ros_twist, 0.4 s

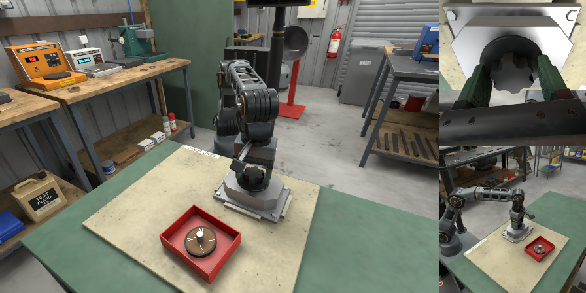R 457 297 88, 0 0 -100, 20 -98 0, 65. Base. Camera 873 452 454, -72 -44 -54, -51 86 -3

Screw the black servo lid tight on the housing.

twist: {linear: {x: 0.000, y: 0.000, z: -0.001}, angular: {x: 0.00, y: 0.00, z: 0.00}}
gripper: {position: 0.041}
cmd_vel: {linear: {x: 0.000, y: 0.000}, angular: {z: 0.000}}
